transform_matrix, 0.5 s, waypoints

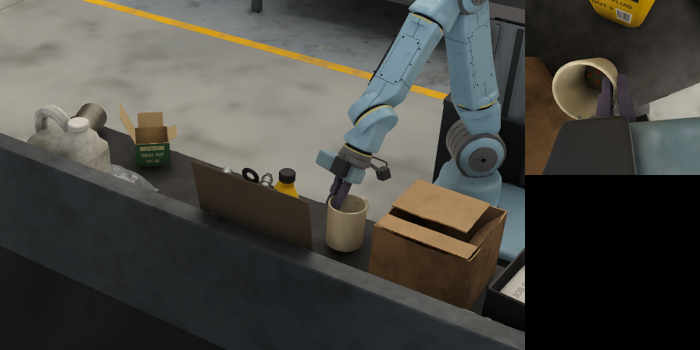R 454 -162 84, 45 -14 -88, -32 -95 -1, 7. Camera 1820 463 1100, -73 -43 -54, -52 86 2
matrix: 0.837 -0.317 0.447 0.454 -0.283 -0.949 -0.142 -0.162 0.469 -0.008 -0.883 0.084; gripper: 0.007

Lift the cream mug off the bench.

matrix: 0.829 -0.329 0.453 0.456 -0.286 -0.944 -0.163 -0.162 0.481 0.006 -0.877 0.077; gripper: 0.020
